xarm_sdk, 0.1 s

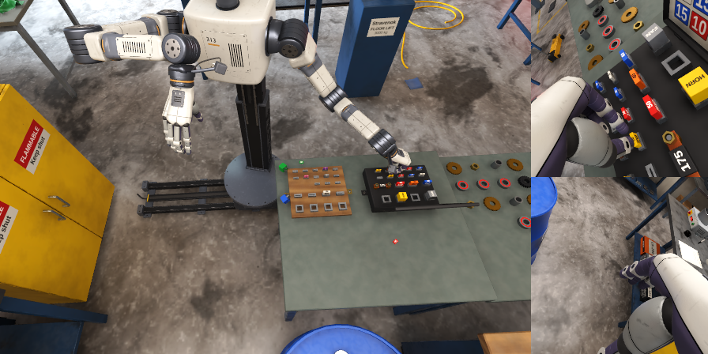R 520 19 1380, 0 0 -100, 100 0 0, 96, tips 15 -12 123, 21 106 124, 4 106 125, -13 107 122, -28 104 102. L 266 699 976, 0 0 -100, 26 -97 0, 0, tips 15 -37 125, 16 -56 126, 7 -43 74, -10 -40 66, -21 -39 59. Base. Camera 977 354 2019, -48 -14 -86, -21 98 -4
right.set_servo_cartesian([520.5, 18.8, 1380.5, 180.0, 0.0, 90.0])
right.set_gripper_position(850)
right.move_thumb(15.0, -12.0, 123.1)
right.move_index(21.1, 105.6, 124.2)
right.move_middle(4.0, 106.3, 125.3)
right.move_ring(-12.5, 106.7, 121.6)
right.move_little(-28.1, 104.4, 102.2)
left.set_servo_cartesian([266.2, 699.2, 975.8, -179.8, -0.1, 15.1])
left.set_gripper_position(0)
left.move_thumb(15.1, -37.4, 124.7)
left.move_index(16.2, -56.0, 125.8)
left.move_middle(6.5, -43.3, 74.5)
left.move_ring(-9.8, -40.1, 66.0)
left.move_little(-21.2, -38.7, 59.5)
base.move(0.0, 0.0, 0.0)

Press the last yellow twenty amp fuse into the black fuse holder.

right.set_servo_cartesian([520.9, 18.8, 1380.3, 180.0, 0.0, 89.9])
left.set_servo_cartesian([266.2, 699.1, 971.9, -179.9, 0.1, 14.8])
left.move_index(16.2, -56.1, 125.8)
left.move_ring(-9.9, -40.2, 66.4)
left.move_little(-20.9, -38.7, 59.6)
